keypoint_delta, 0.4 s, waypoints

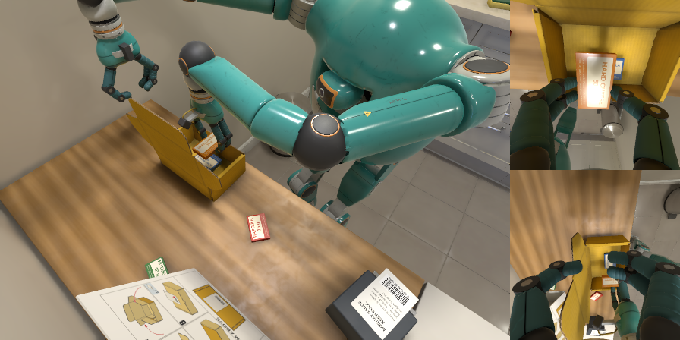R -286 431 557, 6 100 -3, 63 -1 78, 32, tips 0 -25 129, 12 24 131, -12 24 131. L -111 544 505, 1 100 0, -77 1 63, 45, tips 0 31 145, 12 -32 147, -12 -31 147. Base. Camera 655, 1 80 60, 100 -1 0

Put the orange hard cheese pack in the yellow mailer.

R500500500503500503497500496i500500500m500499499 L477560509508498492486500511t500488497i500510498m500510498 B500500500
